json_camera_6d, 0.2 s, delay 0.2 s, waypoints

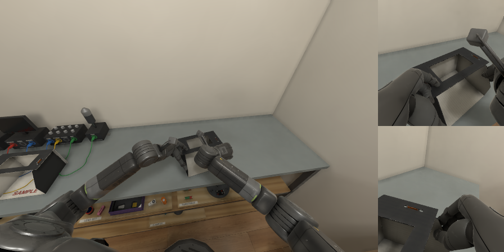R 173 135 684, 9 34 94, 94 -35 4, 0, tips 15 41 124, 21 53 125, 3 52 125, -12 47 120, -28 49 109. L -16 146 596, 62 63 47, -1 60 -80, 68, tips 15 12 123, 15 -99 125, 6 -43 74, -10 -40 66, -21 -39 59. Base. Camera 1465, 0 -77 -64
{"right": {"position": [0.173, 0.135, 0.684], "rotation": [-0.340, -0.873, 0.349, 0.936, -0.349, 0.039], "gripper": 0.000, "thumb": [0.015, 0.041, 0.124], "index": [0.021, 0.053, 0.125], "middle": [0.003, 0.052, 0.125], "ring": [-0.012, 0.047, 0.120], "little": [-0.028, 0.049, 0.109]}, "left": {"position": [-0.016, 0.146, 0.596], "rotation": [0.788, -0.486, -0.377, -0.011, 0.603, -0.798], "gripper": 0.068, "thumb": [0.015, 0.012, 0.123], "index": [0.015, -0.099, 0.125], "middle": [0.006, -0.043, 0.074], "ring": [-0.010, -0.040, 0.066], "little": [-0.021, -0.039, 0.059]}, "base": [0.000, 0.000, 0.000]}

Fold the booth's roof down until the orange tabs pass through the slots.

{"right": {"position": [0.172, 0.139, 0.688], "rotation": [-0.337, -0.872, 0.354, 0.937, -0.346, 0.041], "gripper": 0.000, "thumb": [0.012, 0.053, 0.119], "index": [0.020, 0.043, 0.121], "middle": [0.005, 0.042, 0.120], "ring": [-0.012, 0.046, 0.119], "little": [-0.028, 0.050, 0.109]}, "left": {"position": [-0.013, 0.153, 0.601], "rotation": [0.792, -0.483, -0.374, -0.009, 0.603, -0.798], "gripper": 0.068, "thumb": [0.015, 0.012, 0.123], "index": [0.015, -0.098, 0.125], "middle": [0.006, -0.043, 0.075], "ring": [-0.010, -0.041, 0.065], "little": [-0.021, -0.039, 0.059]}, "base": [0.000, 0.001, 0.000]}
